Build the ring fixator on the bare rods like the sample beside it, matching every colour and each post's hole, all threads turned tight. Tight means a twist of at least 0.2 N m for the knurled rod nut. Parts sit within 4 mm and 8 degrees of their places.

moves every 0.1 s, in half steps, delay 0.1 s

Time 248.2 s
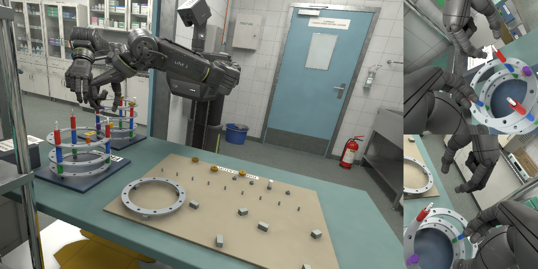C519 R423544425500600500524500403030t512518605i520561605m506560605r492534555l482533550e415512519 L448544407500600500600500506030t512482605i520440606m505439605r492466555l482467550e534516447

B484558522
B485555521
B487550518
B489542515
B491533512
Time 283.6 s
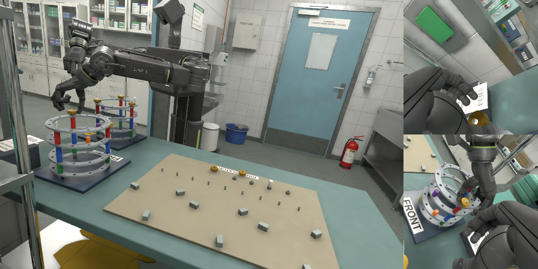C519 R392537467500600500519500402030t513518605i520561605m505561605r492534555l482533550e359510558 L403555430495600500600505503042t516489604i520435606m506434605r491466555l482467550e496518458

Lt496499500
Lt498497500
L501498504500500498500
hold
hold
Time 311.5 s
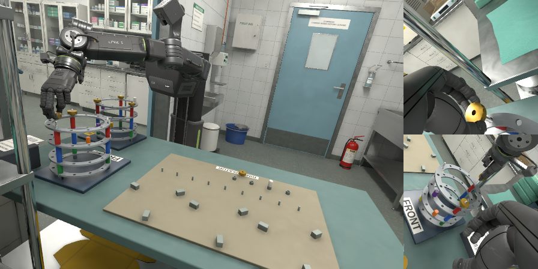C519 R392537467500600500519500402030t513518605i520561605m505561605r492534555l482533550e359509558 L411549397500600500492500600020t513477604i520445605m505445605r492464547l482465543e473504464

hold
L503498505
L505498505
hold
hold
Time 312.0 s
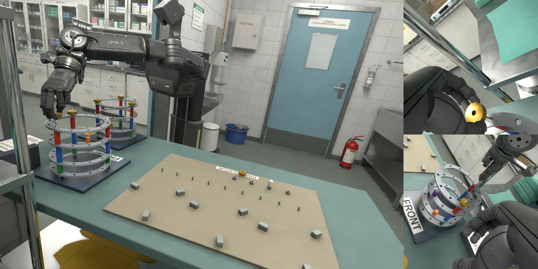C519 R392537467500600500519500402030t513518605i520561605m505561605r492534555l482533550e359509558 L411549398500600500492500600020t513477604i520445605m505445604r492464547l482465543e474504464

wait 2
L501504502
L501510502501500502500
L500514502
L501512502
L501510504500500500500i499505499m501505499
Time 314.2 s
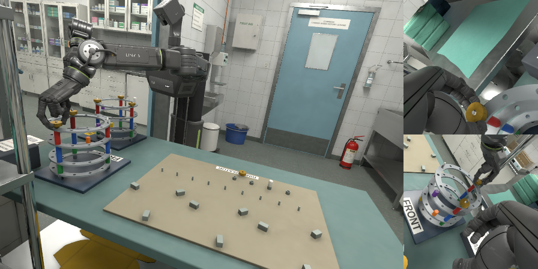C519 R392537467500600500519500402030t513518605i520561605m505561605r492534555l482533550e359509558 L411555397500600501556499583020t513477604i520445605m506445605r492464547l482465543e487509460

hold
hold
hold
L500498502498500501500t500495499i500503499m500502499
L498498501496500501500t500501500i500501500m500501500
L496496499491500504500i500499500m500499500
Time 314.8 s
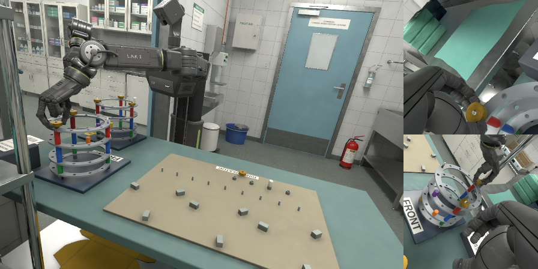C519 R392537467500600500519500402030t513518605i520561605m505561605r492534555l482533550e359509558 L411555397499600501558500582021t513478604i520445605m506445605r492464547l482465543e487509460

L495494495486500507500t500501500i500498500m500498500
L494494492483500510500t500501500i500497500m500497500
L494494490481500512500t500500499i500496500m500496500
L503496478486500509500t500504499i500492500m500492500r500501503l500500502
L510496465i500493500l500501503
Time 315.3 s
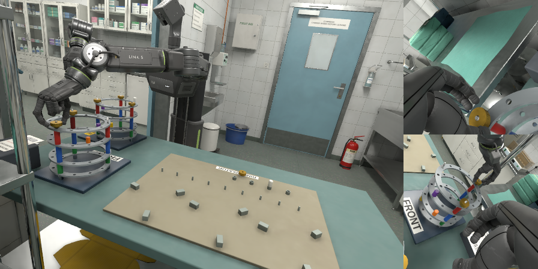C519 R392537468500600500519500402030t513518605i520561605m505561605r492534555l482533550e359509558 L410554395494599491558511581034t513487605i520441605m506441605r492464547l482465543e490509459

L504498458t498499500r500502506l500502505
L489498458m499498500r500500503l500501503
L469500474t498493500r500500503l500500503
L456500496t501493500r500500502
L452498522t502495500
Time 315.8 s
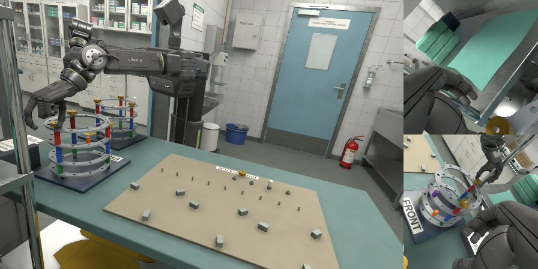C519 R392537467500600500519500402030t513518605i520561605m505561605r492534555l482533550e359509558 L408554388492599489557513581042t509489604i520435605m505435605r492465553l482467548e482512461

L459498544r500500501l501500501
L480500553t506500501r500500501e513486499
L507500551t506504501
L534498532t504506501l500501501
L551498512t500503500r500501501
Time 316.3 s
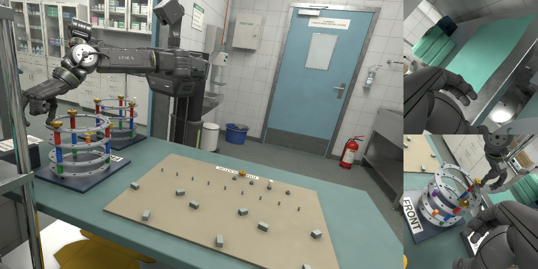C519 R391537468500600500519500402030t513518605i520561605m505561605r492534555l482533550e359509558 L403554395492599488557514581037t514485604i520435605m505434605r492466555l482467549e485509460

L551500485t498502500
L540500468
L518500457t492499500
L496500454t490494499
L472502469t492490499
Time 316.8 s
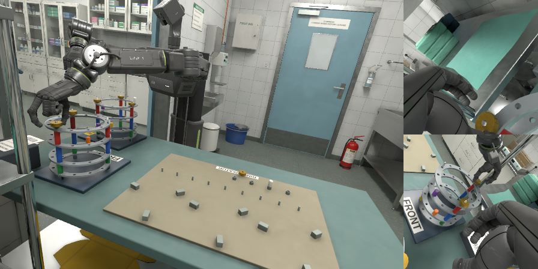C519 R392537468500600500519500402030t513518605i520561605m505561605r492534555l482533550e359509558 L410554392492599489557514581048t516496605i520435605m505434605r492466556l482468550e489510459

L455502492t497489499
L452498522t501496500
L461496542t503499501
L484496552t506502501e513486497
L507498549t507505501e538480494
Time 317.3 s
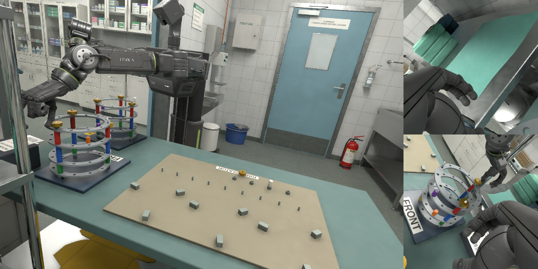C519 R392537467500600500519500402030t513518605i520561605m505561605r492534555l482533550e359509558 L403554390492599489557513581034t507481603i520435605m505434605r492466556l482468550e480511461

L534500532t506507501
L551500512t502507501
L550500487t499504500
L540500468
L518500457t493499500
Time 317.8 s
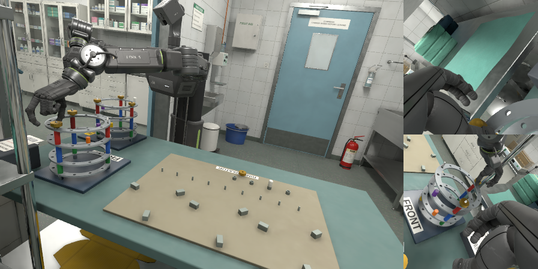C519 R391537468500600500519500402030t513518605i520561605m505561605r492534555l482533550e358509558 L408554395492599488557514581042t519489605i520435605m505434605r492466556l482468550e489508459

L498500454t491495500
L472500469t493490500
L455502492t497489499
L452498520t500494499
L459496542t503497500
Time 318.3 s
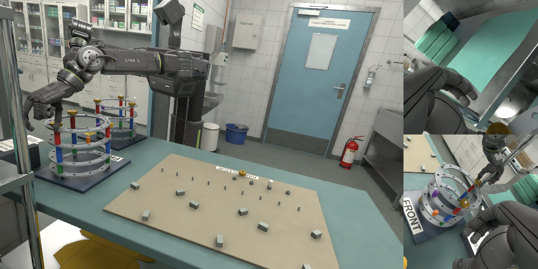C519 R392537467500600500519501402030t513518605i520561605m505561605r492534555l482533550e359509558 L406555387492599489557513581039t508486604i520435605m505434605r492466556l482468550e480511461

L482496553t505500501
L507498551t506504501e539484493
L533500534t506506501e552484489
L551500512t503507501e553488492
L550498487t500505500
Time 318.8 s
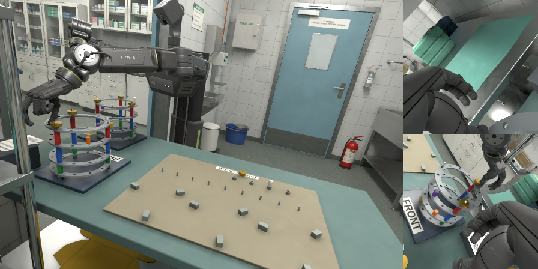C519 R392537468500600500519500402030t513518605i520561605m505561605r492534555l482533550e358509558 L404555395492599488557514581036t514483604i520435605m505434605r492466556l482468550e485509460

L540500468t496505500
L521500455t491503500
L499502452
L473502467t490491500
L455500490t496489500
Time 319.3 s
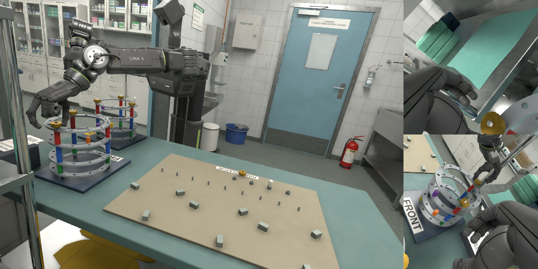C519 R392537468500600500519500402030t513518605i520561605m505561605r492534555l482533550e359509558 L410555389492599489557513581048t511495604i520435605m505434605r492466556l482468550e484511460

L452500520t499492500
L459496544t502494500
L482496553t505498500
L505496550t507503501
L532498532t506507501
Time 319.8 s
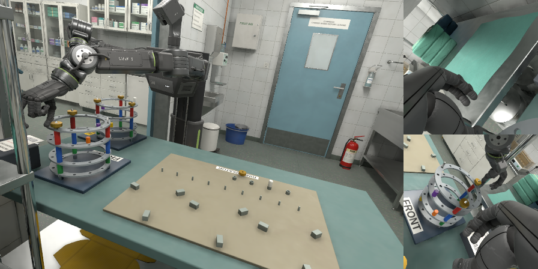C519 R392537467500600500519500402030t513518605i520561605m505561605r492534555l482533550e358509558 L403555393492599489557514581031t509478603i520435605m505434605r492466556l482468550e482510461

L548500515502500500500t504509501e549488491
L549502509512500491500t501510501
L540504511522500485500t498510501
L526502512522500485500t494507500
Lt496502500
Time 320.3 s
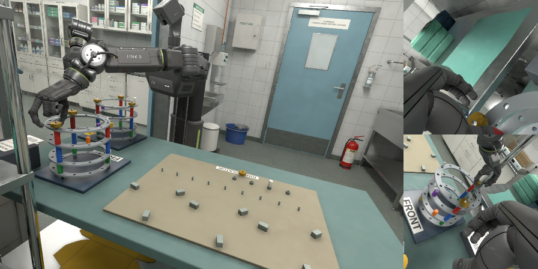C519 R392537468500600500519500402030t513518605i520561605m505561605r492534555l482533550e359509558 L410555396497600495557506582042t515489605i520435605m505434605r492466556l482468550e488508460

Lt498498500
Lt499497500
hold
hold
L495496495488500509500t500499500
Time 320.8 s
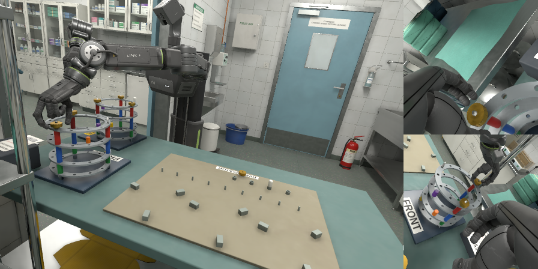C519 R392537467500600500519500402030t513518605i520561605m505561605r492534555l482533550e359509558 L411555397500600500558500582041t512488605i520435605m505434605r492466556l482468550e487507460

L491494488478500515500
L500494475478500515500
L508496467
L503498460
L489500458t499494500
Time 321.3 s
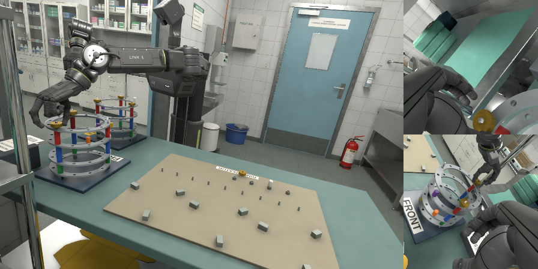C519 R392537468500600500519500402030t513518605i520561605m505561605r492534555l482533550e359509558 L411554393493599489557513581045t514492605i520435605m505434605r492466556l482468550e489509459

L467502472t499492499
L454500494t501492499
L452500522t502495499
L459496544t504498500
L482498553t504501501e513482499
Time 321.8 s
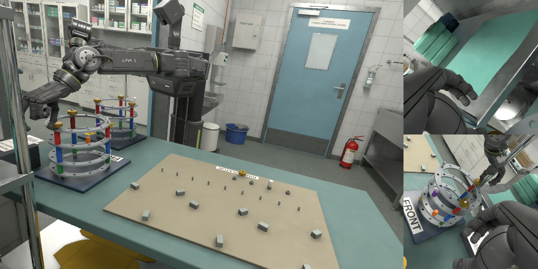C519 R392537467500600500519500402030t513518605i520561605m505561605r492534555l482533550e358509558 L404555389492599489557513581035t510482603i520435605m505434605r492466556l482468550e479511461

L507498551t504504501
L534498530t501504501
L549498509t499503500
L548500487
L540500468t495503500
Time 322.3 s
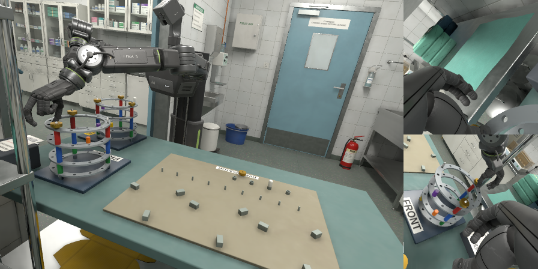C519 R392537468500600500519500402030t513518605i520561605m505561605r492534555l482533550e359509558 L406555395492599489557514581037t517485604i520435605m505434605r492466556l482468550e487508460

L521500455t491501500
L501502453t489496500
L475504467t491489500
L455502490t497488500
L452500522t501495500
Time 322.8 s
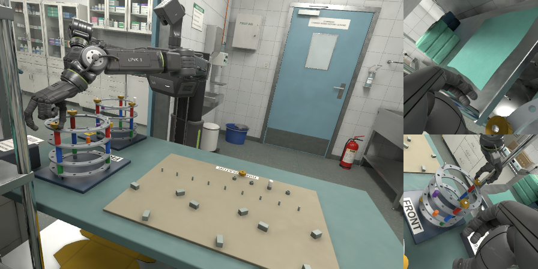C519 R392537467500600500519500402030t513518605i520561605m505561605r492534555l482533550e359509558 L409555388492599489557513581043t509490604i520435605m505434605r492466556l482468550e484510460

L461494544t503498500
L483494554t506501500e518480500
L509496551t507505501
L534500532t505506501
L549500511t502504500
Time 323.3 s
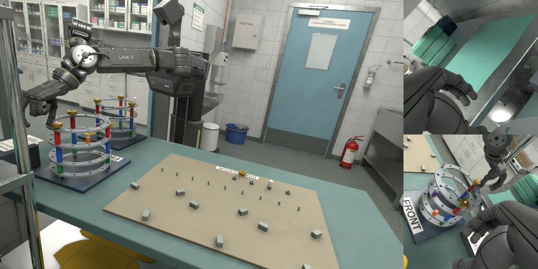C519 R392537468500600500519500402030t513518605i520561605m505561605r492534555l482533550e358509558 L403555395492599488557514581037t513484604i520435605m505434605r492466556l482468550e485508460

L549500485t499503500
L540500468
L520500457t492501500
L498500454t490495500
L473502467t491490500
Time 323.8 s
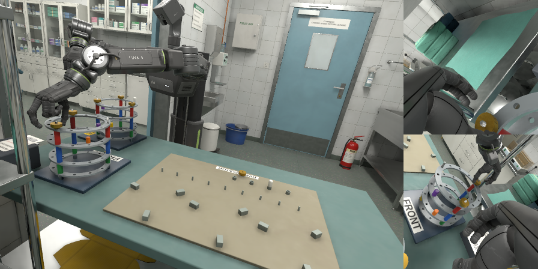C519 R392537468500600500519500402030t513518605i520561605m505561605r492534555l482533550e359509558 L410555391492599489557513581050t515497604i520435605m505434605r492466556l482468550e486509460

L455502490t497488499
L452500520t500492499
L459496544t502495500
L482496553t504499500e515482499
L507496551t506503501e536476494
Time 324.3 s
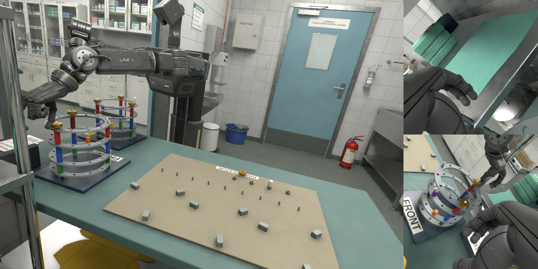C519 R392537467500600500519500402030t513518605i520561605m505561605r492534555l482533550e358509558 L403555391492599489557513581033t507480603i520435605m505434605r492466556l482468550e480510461

L534500532t504505501
L550500514502500499500t502506501
L547500509512500491500t500505501
L538502513522496485500t497506500
L526502512524468487500t493504500
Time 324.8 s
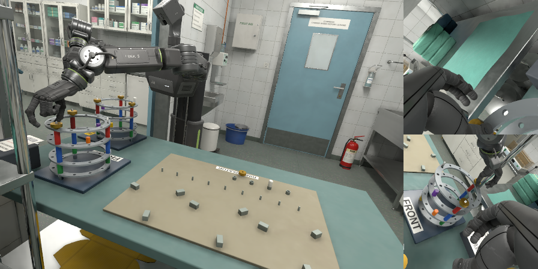C519 R391537468500600500519500402030t513518605i520561605m505561605r492534555l482533550e358509558 L408555396495600492557510581039t518486605i520435605m505434605r492466556l482468550e488507460

L512500511516438493500
L504498507507412496500t499499500e432484519
L499496506500402498500
L499494504498396500500
L499496504498400500500
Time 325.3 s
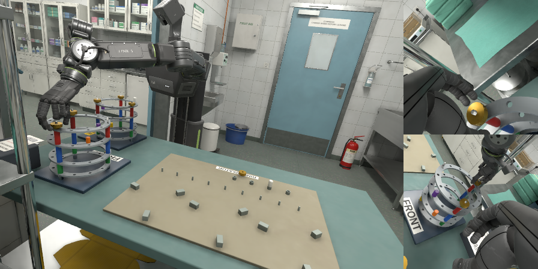C519 R392537467500600500519500402030t513518605i520561605m505561605r492534555l482533550e359509558 L411556397500600501514499599040t512488604i520435605m505434605r492466556l482468550e477504463

L501496506498426500500
L501498506
hold
hold
L503498505
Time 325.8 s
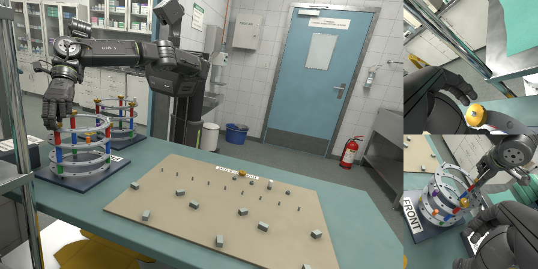C519 R392537468500600500519500402030t513518605i520561605m505561605r492534555l482533550e359509558 L411556397500600500475500597040t512487604i520435605m505434605r492466556l482468550e467506467

hold
L501498504500522500500
L499498504500560500500e556484478
L501496496492576500500
L501494488475558500500
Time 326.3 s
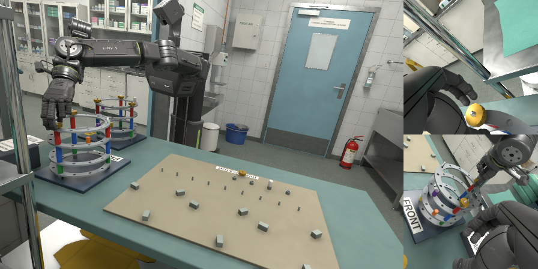C519 R391537468500600500519500402030t513518605i520561605m505561605r492534555l482533550e359509558 L410556397500600500486500599040t512487604i520435605m505434605r492466556l482468550e470505465

L508494481471532501500
L521496478
L525498471489504502500
L520500459t500495500
L502500457t500493500
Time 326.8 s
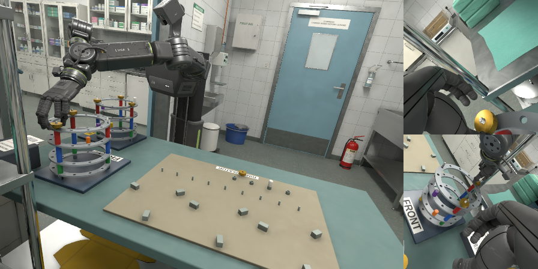C519 R392537468500600500519500402030t513518605i520561605m505561605r492534555l482533550e359509558 L413555393499599487511513598045t513492605i520435605m505434605r492466556l482468550e481503462

L478500462t501490500
L457500482t503490500
L445498506t505492500
L450498529t505497500
L471498545t503501500
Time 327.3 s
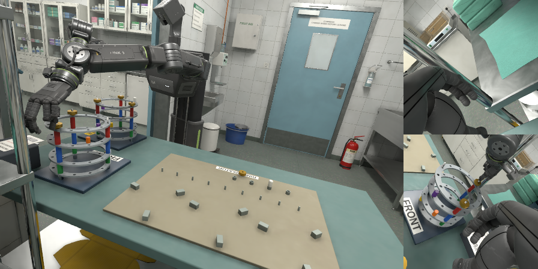C519 R392537467500600500519500402030t513518605i520561605m505561605r492534555l482533550e359509558 L407555387499599487512513598036t512483604i520435605m505434605r492466556l482468550e469508465

L502498546t500503500e526476494
L532498538t499504500e553468485
L542498532508500500500
L536500531523500497500t499502500
L522502528530478497500t495503500
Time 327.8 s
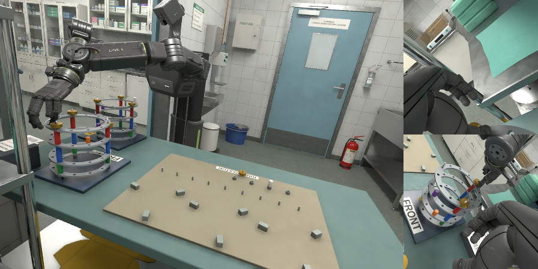C519 R392537468500600500519500402030t513518605i520561605m505561605r492534555l482533550e358509558 L408555394498599488511512599038t518485604i520435605m505434605r492466556l482468550e477503463

L512500519525440500500t493502500
L503500513512424501500t498501500
L500498510504442501500
L500500508500468500500t501500500
hold
